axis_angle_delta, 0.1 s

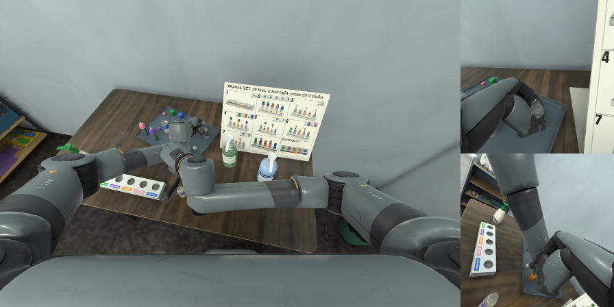R 416 188 204, 23 20 -95, 73 61 31, 0, tips 24 44 81, 23 47 124, 6 44 75, -13 40 67. L 693 120 46, 17 -47 -87, -94 -34 0, 21, tips 16 -27 123, 25 -63 125, 6 -66 124, -13 -41 58. Base. Head 0 57. Camera 120 0 726, 55 0 -84, 0 -100 0

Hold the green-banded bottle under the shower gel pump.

right position: 0.0 0.0 0.0; thumb: 0.0 0.0 0.0; index: 0.0 0.0 0.0; middle: 0.0 0.0 0.0; ring: 0.0 0.0 0.0
left position: 0.0 0.0 0.0; gripper: 0.6; thumb: 0.2 -2.1 -0.6; index: -0.1 1.2 -0.4; middle: 0.0 0.9 -0.3; ring: 0.0 -0.1 -0.2
base: 0.0 0.0 0.0
